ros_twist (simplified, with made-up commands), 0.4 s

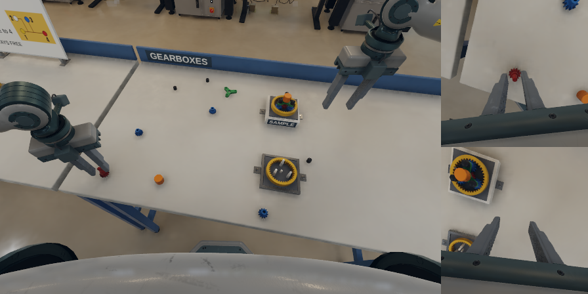R 556 -338 138, 0 0 -100, 0 -100 0, 60. L 376 368 38, 0 0 -100, 36 -93 0, 28. Base. Camera 124 2 565, 54 1 -84, 2 -100 0

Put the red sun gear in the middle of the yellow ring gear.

right_twist: {linear: {x: 0.000, y: 0.000, z: 0.000}, angular: {x: 0.00, y: 0.00, z: 0.00}}
right_gripper: {position: 0.060}
left_twist: {linear: {x: -0.001, y: 0.000, z: 0.000}, angular: {x: 0.00, y: 0.01, z: 0.00}}
left_gripper: {position: 0.000}
cmd_vel: {linear: {x: 0.000, y: 0.000}, angular: {z: 0.000}}
